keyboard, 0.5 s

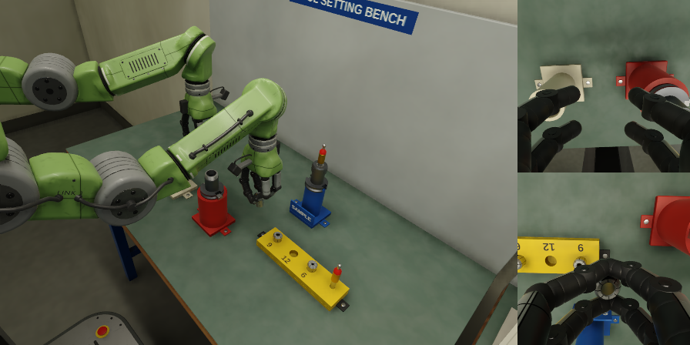R 31 544 589, 2 100 0, -71 1 71, 0, tips 19 0 144, 18 6 148, -18 7 148, -18 0 144. L -131 508 754, -1 100 -1, 62 -1 -78, 43, tips 18 29 147, 18 -29 146, -18 -29 147, -18 29 146. Base. Camera 712, 3 62 78, 100 -5 0

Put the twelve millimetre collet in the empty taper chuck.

R> a83 r51 w47 index 0 -1 -2 middle 0 -1 -1 ring 0 1 -1 L> a41 f22 w106 q20 x1
